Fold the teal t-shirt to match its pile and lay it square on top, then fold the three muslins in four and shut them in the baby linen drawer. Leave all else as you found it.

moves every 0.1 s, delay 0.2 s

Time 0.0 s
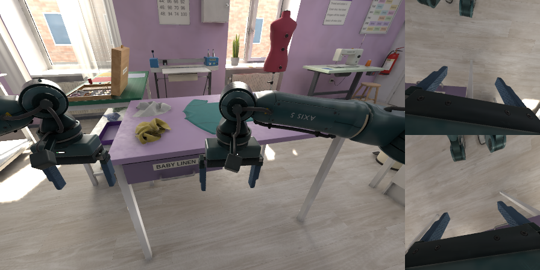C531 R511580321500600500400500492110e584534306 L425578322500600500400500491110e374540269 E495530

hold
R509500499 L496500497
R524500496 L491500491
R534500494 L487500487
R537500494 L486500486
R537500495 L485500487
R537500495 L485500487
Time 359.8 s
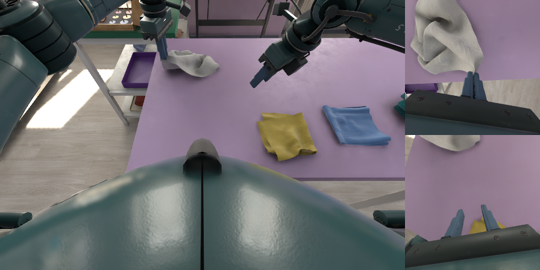C557 R535578343474594523579507560040e612532287 L464583381500600500473500404002e430532314 E500557

R499496497506498506500 L506470488500489500500
R499497496506498506500 L507469488500486500500
R498496496506497506500 L507469487499484500500
R498496496506497507500 L507469486499484500500
R498496496506497507500 L507469486500484500500
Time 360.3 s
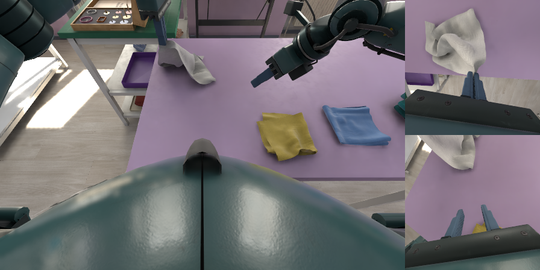C557 R534576341460586533575510565040e617534280 L468566375500600501487501401002e427525313 E500557

R498496496506497506500 L507468486500485500500
R497496496506497506500 L508468486500485500500e499478495
R497496496507497507500 L509469485500484500500e499473493
R497496495507497507500 L508470485500484500500e500470492
R497496495506498506500 L508472486499484499500e503473492
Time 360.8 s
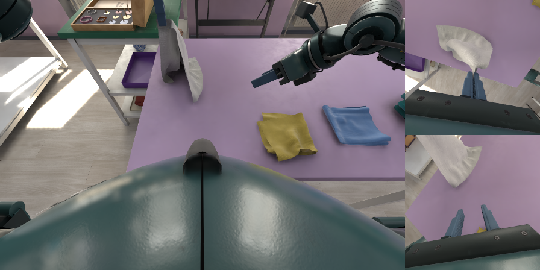C557 R533574339449577539570511570040e622536273 L471550368500600500515500401002e426517311 E500557

R497495496506498506500 L508472487499484499500e504474491
R497496496506497507500 L508473486500484500500e504477491
R497496495506497507500 L508474486500485500500e504478491
R497496495506497506500 L508475487500485500500e506479491
R496496495506497506500 L507477488500484500500e506482492
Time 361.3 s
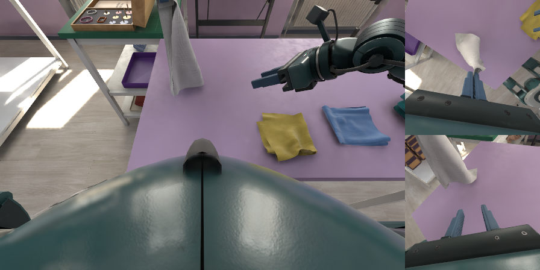C557 R531571337438565545565511575040e625537266 L475535360500600500543500410002e427503307 E500557

R496496495506497507500 L507479488500484500500e506486493
R496496494506497507500 L506480489500484500500e506485492
R496496495506498506500 L506482490500485500500e507484492
R496496494506497506500 L506483490500484500500e506485492
R496496495507497506500 L505485491500484500500
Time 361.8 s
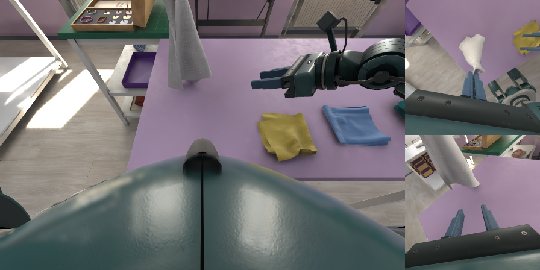C557 R530569334429552548560510579040e627538261 L479523354500600500567500426002e430493302 E500557

R496496495507497507500 L505486492499484500500
R495496495506497507500 L505488493499485500500
R495496495506497506500 L504490494500485500500
R495496495506497506500 L503491495500484500500
R495496494506497507500 L503492495500484500500
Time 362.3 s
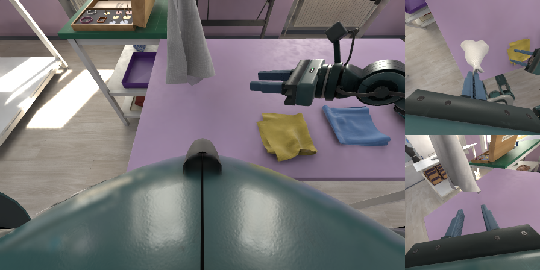C557 R527567332421537549555507583040e628539257 L482515349500600500585500447002e433488299 E500557

R496497495506498507500 L504494496500485500500
R496497495506497506500 L503495496500485500500
R495497495507497506500 L502496497500484500500
R495497495507497506500 L502496498500484500500
R495497496506498506500 L502497498500484500500
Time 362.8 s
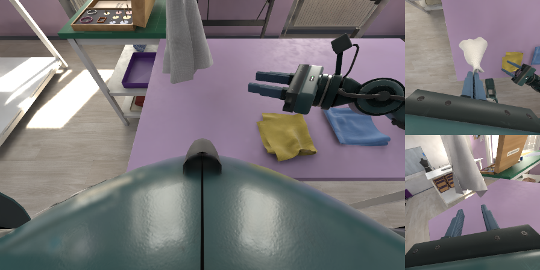C557 R525565329415523548550504586040e628542254 L484512347500600500596500473002e435486297 E500557

R496497496505498505500 L501498498500484500500
R496497496504498504500 L501498499500484500500
R496497496 L501499499500484500500
R496497496 L501499499500485500500
R496497496 L500500499500485500500
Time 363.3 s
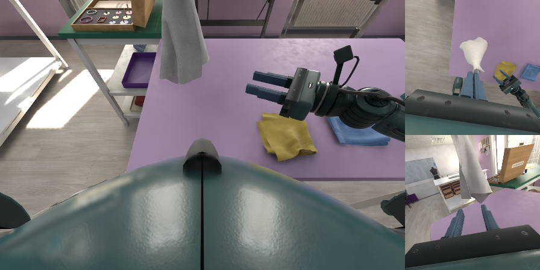C557 R523563327412510547547500588040e627552251 L484510346500600500600500502002e435484296 E500557

R497498496 L500499500500484500500
R497498496 L501499500500484500500
R497498497 L501500500500485500500
R497498497 L500500500500488500500
R497498498 L500500500499491500500
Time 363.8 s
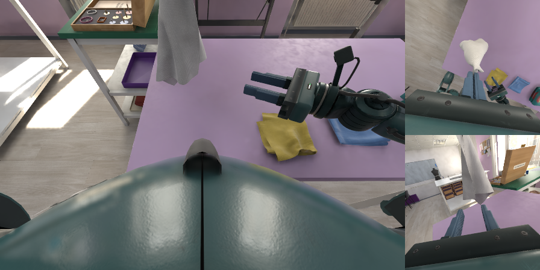C557 R521562325412509546546500589040e627551251 L485510346500600500595500530002e436483295 E500557

L500500500500495500500
hold
hold
R500500499
hold
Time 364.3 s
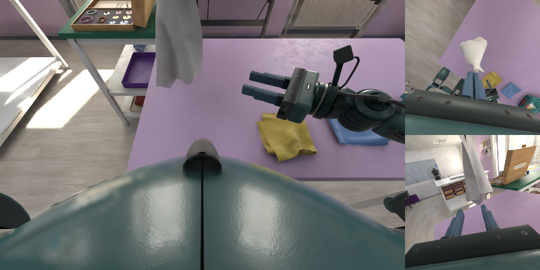C557 R520561324412509546546500589040e627550252 L485510346500600500590500543002e436483295 E500557

hold
hold
hold
hold
hold
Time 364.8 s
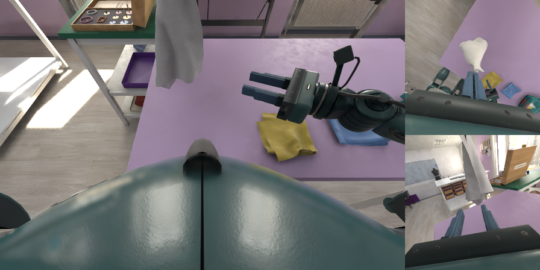C557 R520561324412509546546500589040e628550252 L485510346500600500590500543002e436483295 E500557

hold
hold
hold
hold
hold
